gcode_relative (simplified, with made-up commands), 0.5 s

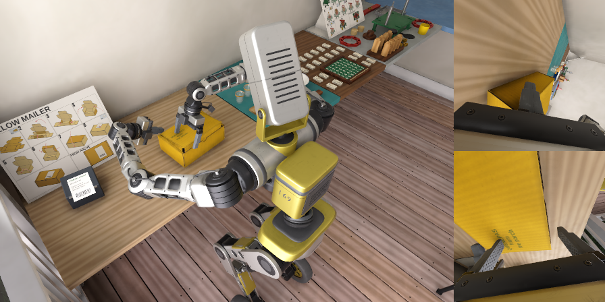R 443 69 888, 2 34 -94, -100 0 -2, 110. L 587 100 855, 3 -85 -52, 2 -52 85, 0. Base. Camera -350 577 1773, 51 -47 -72, -69 -73 -1

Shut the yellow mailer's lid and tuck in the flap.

T1 G91 G1 X2.9 Y-15.0 Z9.1 A0.3 B0.5 C0.0 S109.8
T2 G91 G1 X-32.4 Y120.5 Z62.4 A16.1 B0.8 C19.2 S0.0
